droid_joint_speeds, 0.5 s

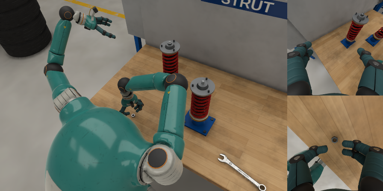R joints 126 4 -99 86 -83 65 -51, 330 182 42, 0 -1 -100, 92 -39 1, 32, tips 0 -26 130, 12 24 130, -12 24 130. L joints 41 76 37 96 -84 91 -108, 524 443 383, 65 -45 -61, -58 -82 -1, 118, tips 0 68 145, 12 -67 146, -12 -67 147. Torso joints 382. Base. Camera -118 -428 1076, 43 47 -77, 63 -76 -12

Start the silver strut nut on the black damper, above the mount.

[-0.12, -0.10, -0.09, -0.15, -0.08, -0.06, -0.12, 0.74, 0.000, 0.000, 0.000, 0.000, 0.000, 0.000, 0.000, 0.000, 0.000, 0.00, 0.00, 0.00, 0.00, 0.00, 0.00, 0.00, 0.06, 0.000, 0.000, 0.000, 0.000, 0.000, 0.000, 0.000, 0.000, 0.000, 0.000, 0.000, 0.000, 0.000]
